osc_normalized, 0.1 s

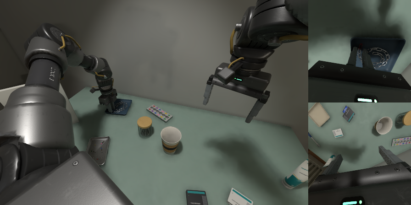R 478 81 323, 0 0 -100, 0 100 0, 110. L 432 660 28, 0 0 -100, 94 34 0, 16. Base. Camera 116 55 581, 60 50 -62, 64 -77 0

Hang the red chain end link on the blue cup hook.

[0.000, 0.000, 0.000, 0.000, 0.000, 0.000, -1.00, 0.002, 0.001, -0.009, 0.000, 0.000, 0.000, 0.70, 0.000, 0.000, 0.000]
